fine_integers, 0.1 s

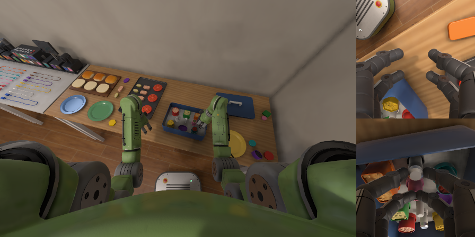R 486 -154 84, 9 22 -97, -91 40 0, 18, tips 19 -17 146, 18 17 147, -18 6 143, -18 -7 143. L 429 217 123, 0 0 -100, 72 69 0, 34, tips 19 25 147, 18 -25 146, -18 -25 147, -18 25 146. Base. Head 0 60. Camera 99 0 820, 49 0 -87, 0 -100 0
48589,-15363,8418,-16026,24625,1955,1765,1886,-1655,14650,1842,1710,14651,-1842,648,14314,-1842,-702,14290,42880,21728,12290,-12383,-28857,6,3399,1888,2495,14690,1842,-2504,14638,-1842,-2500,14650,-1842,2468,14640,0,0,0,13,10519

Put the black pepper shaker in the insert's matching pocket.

48608,-15359,8388,-16029,24614,1946,1929,1885,-1729,14636,1842,1774,14627,-1842,722,14297,-1842,-792,14281,42881,21717,12292,-12380,-28854,-7,3417,1888,2445,14670,1842,-2540,14646,-1842,-2536,14659,-1842,2479,14644,-1,3,2,11,10518
